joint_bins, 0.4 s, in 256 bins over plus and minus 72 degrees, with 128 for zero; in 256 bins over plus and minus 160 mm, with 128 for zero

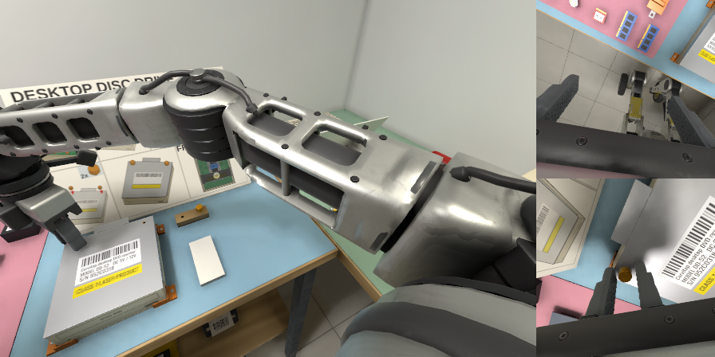R joints 96 -7 -102 48 -77 84 -62, 528 52 56, 0 0 -100, -91 -42 0, 24. L joints -21 134 42 107 132 -89 40, 371 253 256, 0 0 -100, 0 -100 0, 110. Torso joints 308. Head -40 38. Camera 106 -55 393, 60 -51 -62, -64 -77 0

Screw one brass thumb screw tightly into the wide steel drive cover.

126 128 132 128 123 130 38 57 128 128 128 128 128 128 128 255 128 128 128
